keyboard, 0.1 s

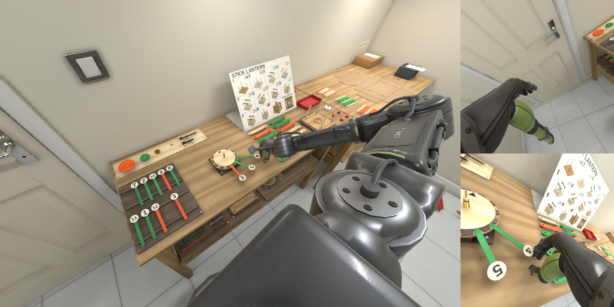R 151 583 501, 0 100 6, -9 -6 99, 18, tips 15 30 124, 24 62 125, 7 63 125, -10 40 66, -22 39 59. L -571 261 -174, 0 100 0, 66 0 -75, 96, tips 15 12 123, 21 -106 124, 4 -106 125, -13 -107 122, -28 -104 102. Base. Head -41 48. Camera 606, 0 74 67, 100 0 0

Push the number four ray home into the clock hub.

R> a1 s1
